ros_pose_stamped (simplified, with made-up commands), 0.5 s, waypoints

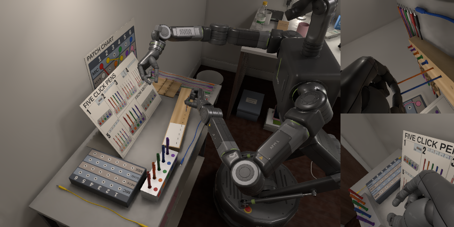R 629 92 1058, -44 72 -53, 89 42 -17, 4, tips 15 33 124, 16 61 125, 6 43 75, -10 40 66, -21 39 60. L 491 -13 890, 86 -42 -28, 44 90 0, 0, tips 17 -39 106, 19 -52 108, 6 -43 72, -10 -40 64, -21 -39 58. Base. Camera 441 916 1695, 10 -71 -70, -99 -14 0
right_pose: {position: {x: 0.6292, y: 0.0918, z: 1.0581}, orientation: {x: -0.505, y: -0.715, z: -0.194, w: 0.443}}
right_gripper: {position: 0.0040}
right_thumb: {thumb_x: 0.0148, thumb_y: 0.0328, thumb_z: 0.1243}
right_index: {index_x: 0.0159, index_y: 0.0605, index_z: 0.1252}
right_middle: {middle_x: 0.0064, middle_y: 0.0432, middle_z: 0.0746}
right_ring: {ring_x: -0.0101, ring_y: 0.0399, ring_z: 0.0659}
right_little: {little_x: -0.0210, little_y: 0.0387, little_z: 0.0597}
left_pose: {position: {x: 0.4908, y: -0.0129, z: 0.8897}, orientation: {x: 0.182, y: 0.781, z: -0.135, w: 0.583}}
left_gripper: {position: 0.0000}
left_thumb: {thumb_x: 0.0174, thumb_y: -0.0389, thumb_z: 0.1061}
left_index: {index_x: 0.0191, index_y: -0.0517, index_z: 0.1081}
left_middle: {middle_x: 0.0062, middle_y: -0.0430, middle_z: 0.0721}
left_ring: {ring_x: -0.0096, ring_y: -0.0402, ring_z: 0.0639}
left_little: {little_x: -0.0215, little_y: -0.0393, little_z: 0.0578}
base: {forward: 0.0000, left: 0.0000, turn_left: 0.000}

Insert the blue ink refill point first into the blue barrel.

right_pose: {position: {x: 0.6292, y: 0.0918, z: 1.0581}, orientation: {x: -0.504, y: -0.716, z: -0.195, w: 0.442}}
right_gripper: {position: 0.0043}
right_thumb: {thumb_x: 0.0150, thumb_y: 0.0330, thumb_z: 0.1244}
right_index: {index_x: 0.0159, index_y: 0.0606, index_z: 0.1252}
right_middle: {middle_x: 0.0064, middle_y: 0.0431, middle_z: 0.0746}
right_ring: {ring_x: -0.0102, ring_y: 0.0399, ring_z: 0.0657}
right_little: {little_x: -0.0212, little_y: 0.0395, little_z: 0.0589}
left_pose: {position: {x: 0.4934, y: -0.0086, z: 0.9269}, orientation: {x: 0.175, y: 0.784, z: -0.130, w: 0.581}}
left_thumb: {thumb_x: 0.0185, thumb_y: -0.0433, thumb_z: 0.1046}
left_index: {index_x: 0.0199, index_y: -0.0478, index_z: 0.1056}
left_middle: {middle_x: 0.0063, middle_y: -0.0432, middle_z: 0.0664}
left_ring: {ring_x: -0.0095, ring_y: -0.0402, ring_z: 0.0583}
left_little: {little_x: -0.0208, little_y: -0.0393, little_z: 0.0542}
